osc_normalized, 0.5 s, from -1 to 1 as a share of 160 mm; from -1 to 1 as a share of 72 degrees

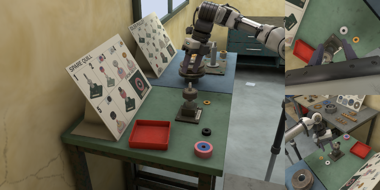R 673 63 159, 27 2 -96, -79 -57 -24, 49. Camera 820 976 545, 4 -88 -47, -100 -2 -6

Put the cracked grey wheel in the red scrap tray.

[0.008, 0.110, 0.090, -0.057, -0.026, 0.266, -0.02]
